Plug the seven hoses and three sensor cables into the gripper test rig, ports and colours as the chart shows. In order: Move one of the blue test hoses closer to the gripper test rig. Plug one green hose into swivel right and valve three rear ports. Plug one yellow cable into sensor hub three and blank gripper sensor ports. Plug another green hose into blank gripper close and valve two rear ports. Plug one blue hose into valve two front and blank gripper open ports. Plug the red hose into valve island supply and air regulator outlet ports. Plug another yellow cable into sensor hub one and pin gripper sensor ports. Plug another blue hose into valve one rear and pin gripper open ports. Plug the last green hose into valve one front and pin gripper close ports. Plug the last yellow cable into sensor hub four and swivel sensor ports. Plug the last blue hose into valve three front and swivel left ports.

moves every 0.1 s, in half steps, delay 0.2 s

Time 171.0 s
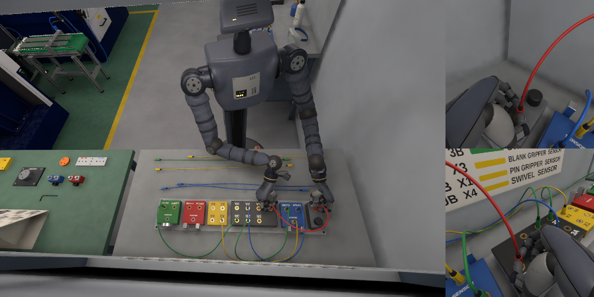C560 R537743303534575443416497446001t519535607i518558609m506545563r490543556l478542551e471719377 L589743301460571442420504560002t519466606i518442607m507455563r490457555l478458550e598720423

R499522496t501526482 L501528496
R501524496 L501528496
R501524497 L502530499
R499526498 L502530499
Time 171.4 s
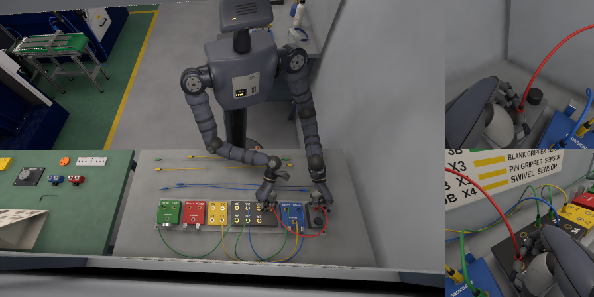C560 R537744303534575443416497446001t520535606i518558609m506545563r490543556l478542551e471719378 L589744301460571442420504560002t519466606i519442607m507455563r490457555l478458550e597720423

R502526499 L502530499t502475483i504523484
R501524497 L502526499
R501518496 L501526497
R501520496 L499526498
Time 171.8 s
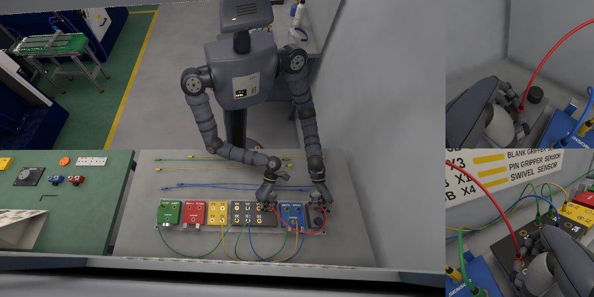C560 R537746303534575443416497446001t520535607i518558609m506545563r490543556l478542551e471719378 L589745301460571442420504560002t519466606i519442607m507455563r490457555l478458550e597721423

hold
hold
L501526497
hold
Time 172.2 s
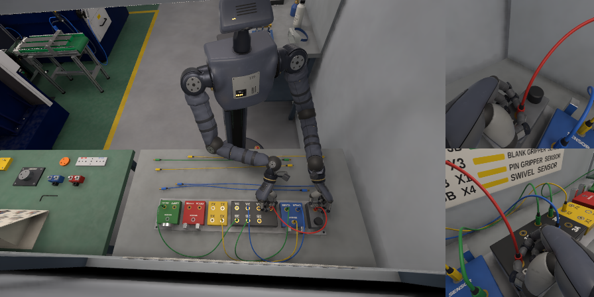C560 R537746303534575443416497446001t520535607i518558609m506545563r490543556l478542551e471719378 L589746301460571442420504560002t520465606i519442607m507455563r490457555l478458550e597721423

R501514497 L501520497
R500504500 L502506499
R500498500 L502498499
R500494500 L500494500
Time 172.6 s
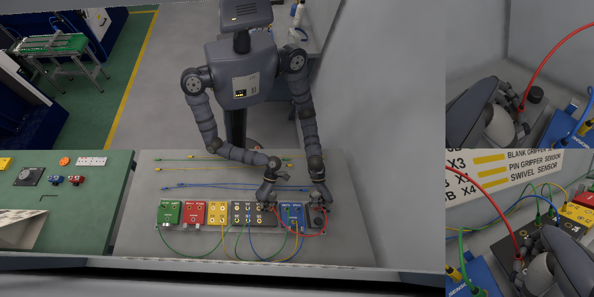C560 R537746303534575443416497446001t520535607i518558609m506545563r490543556l478542551e471719378 L589746301460571442420504560002t520465606i519442607m507455563r490457555l478458550e597721423

L500494500i505523482
R500494500 L500494500t501478485i504520485m500500499
Rt501525481i506475479 Lt501479486i504519486
L500494500t501477484i505521484
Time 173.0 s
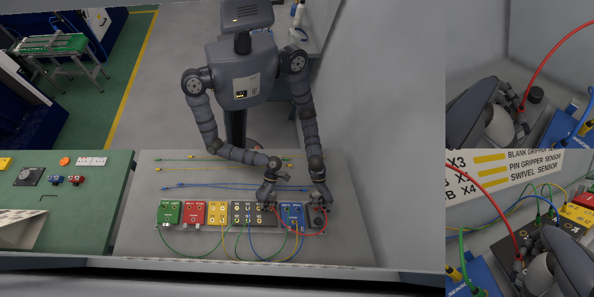C560 R537745303533576444416497446001t520535607i518558609m506545563r490543556l478542551e471720378 L589745301460572443420503560002t519465607i519443608m507455563r490457555l478458550e597721424

Lt502475481i506523481
Lm500500501
hold
hold
